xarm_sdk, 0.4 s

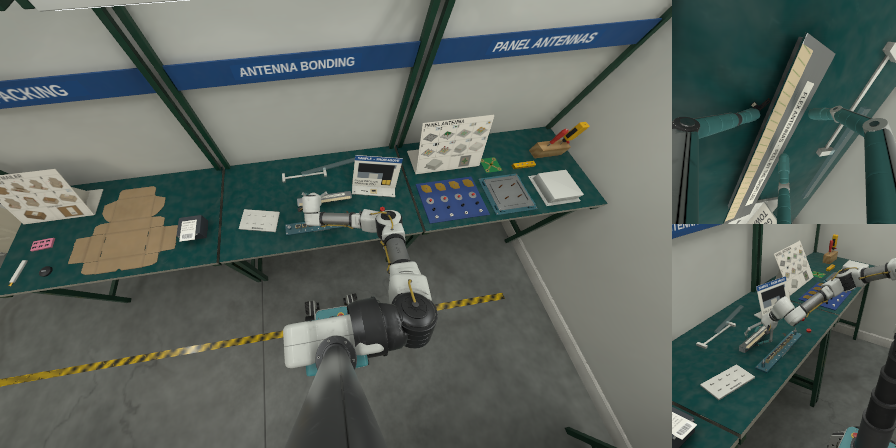R 721 -2 35, 56 -8 -82, 82 -10 57, 74, tips 0 -43 199, 38 22 199, -38 22 199. Base. Camera 39 -15 1161, 41 -6 -91, -16 -99 0
arm.set_servo_cartesian([721.0, -2.2, 34.7, 145.3, 0.4, 83.0])
arm.set_gripper_position(359)
arm.move_thumb(0.0, -43.0, 198.8)
arm.move_index(37.7, 21.9, 199.2)
arm.move_middle(-37.5, 21.6, 199.3)
base.move(0.0, 0.0, 0.0)

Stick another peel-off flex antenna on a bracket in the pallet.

arm.set_servo_cartesian([720.9, 20.0, 33.1, 145.2, 0.3, 83.0])
arm.set_gripper_position(374)
arm.move_thumb(0.0, -47.4, 199.1)
arm.move_index(37.6, 21.6, 199.3)
arm.move_middle(-37.8, 21.7, 199.3)
